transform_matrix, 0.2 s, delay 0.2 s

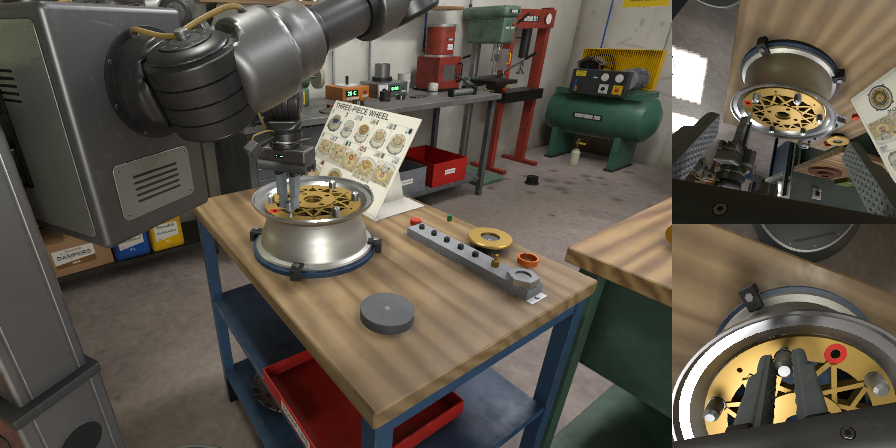R 361 -168 153, 0 0 -100, -5 100 0, 16. L 535 109 307, -21 -60 -77, 94 -33 0, 110. Base. Camera -295 -621 477, 80 42 -43, 46 -89 -1
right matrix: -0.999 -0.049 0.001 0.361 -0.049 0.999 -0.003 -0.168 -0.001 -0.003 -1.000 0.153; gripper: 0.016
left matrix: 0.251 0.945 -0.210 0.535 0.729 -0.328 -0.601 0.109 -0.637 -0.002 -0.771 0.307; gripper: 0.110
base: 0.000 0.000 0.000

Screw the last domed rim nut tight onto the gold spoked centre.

right matrix: -0.999 -0.048 0.001 0.362 -0.048 0.999 -0.003 -0.167 -0.001 -0.003 -1.000 0.147; gripper: 0.000
left matrix: 0.251 0.945 -0.210 0.535 0.729 -0.327 -0.602 0.110 -0.637 -0.002 -0.771 0.306
